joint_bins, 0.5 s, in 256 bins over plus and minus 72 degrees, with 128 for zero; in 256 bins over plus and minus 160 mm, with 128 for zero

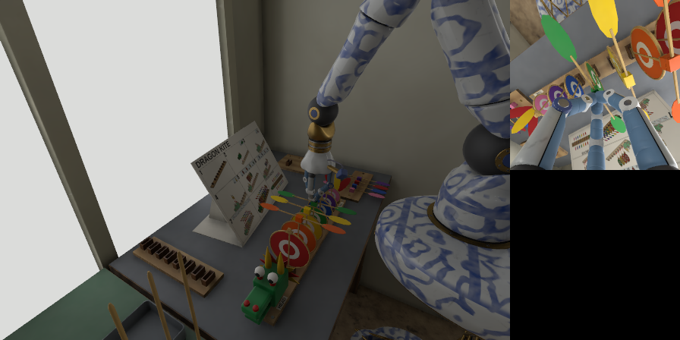R joints -11 23 -15 130 13 28 -44, 408 -13 160, 1 0 -100, 86 51 1, 0, tips 0 -3 145, 6 3 145, -3 5 145. Torso joints 575. Base. Camera 186 618 592, 50 -73 -46, -84 -55 -4

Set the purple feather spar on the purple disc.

132 122 125 127 124 136 125 70 128 80 156 175 156 172 80 157 174 128 128 128 128
